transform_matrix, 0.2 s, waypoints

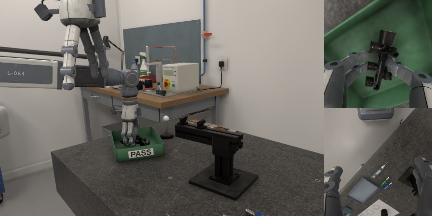R 517 15 351, 0 0 -100, 0 100 0, 126, tips 0 -75 146, 12 74 147, -12 74 147. L 470 501 37, -1 0 -100, 18 98 0, 25, tips 0 22 145, 12 -21 146, -12 -21 146. Camera 721 -466 404, -13 96 -24, 99 12 -4
right matrix: -1.000 0.000 -0.001 0.517 0.000 1.000 -0.001 0.015 0.001 -0.001 -1.000 0.351; gripper: 0.126; thumb: 0.000 -0.075 0.146; index: 0.012 0.074 0.147; middle: -0.012 0.074 0.147
left matrix: -0.984 0.179 -0.007 0.470 0.179 0.984 -0.002 0.501 0.007 -0.003 -1.000 0.037; gripper: 0.025; thumb: 0.000 0.022 0.145; index: 0.012 -0.021 0.146; middle: -0.012 -0.021 0.146

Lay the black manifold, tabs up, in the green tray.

right matrix: -1.000 0.000 -0.001 0.517 0.000 1.000 0.000 0.014 0.001 0.000 -1.000 0.351
left matrix: -0.982 0.187 -0.004 0.470 0.187 0.982 0.001 0.501 0.004 0.001 -1.000 0.029; gripper: 0.010; thumb: 0.000 0.004 0.138; index: 0.012 -0.006 0.141; middle: -0.012 -0.008 0.142
